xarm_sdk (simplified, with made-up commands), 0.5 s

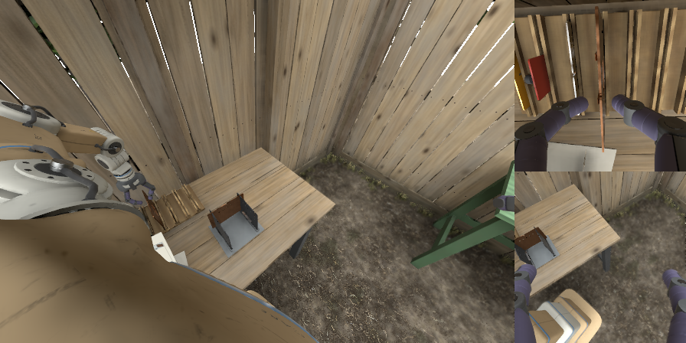R 363 -168 615, 49 47 -73, 62 -78 -8, 126, tips 0 -74 146, 0 74 147. L 140 692 155, -2 0 -100, 96 -27 -2, 23, tips 0 20 146, 0 -20 146. Base. Head 36 46. Camera 79 50 772, 56 41 -72, 59 -81 0
right.set_servo_cartesian([362.5, -168.3, 614.5, -174.0, -42.6, 34.7])
right.set_gripper_position(850)
right.move_thumb(0.0, -74.4, 146.1)
right.move_index(0.0, 73.6, 146.7)
left.set_servo_cartesian([139.6, 691.7, 155.4, -179.1, 0.4, 74.5])
left.set_gripper_position(158)
left.move_thumb(0.0, 20.0, 146.0)
left.move_index(0.0, -20.0, 146.1)
base.move(0.0, 0.0, 0.0)
head.move(35.9, 45.9)

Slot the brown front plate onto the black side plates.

right.set_servo_cartesian([362.6, -168.3, 614.5, -173.9, -42.6, 34.6])
left.set_servo_cartesian([141.8, 692.1, 122.7, -179.4, 0.1, 74.5])
left.set_gripper_position(65)
left.move_thumb(0.0, 11.3, 146.0)
left.move_index(0.0, -13.5, 146.2)
base.move(0.1, 0.0, 0.0)
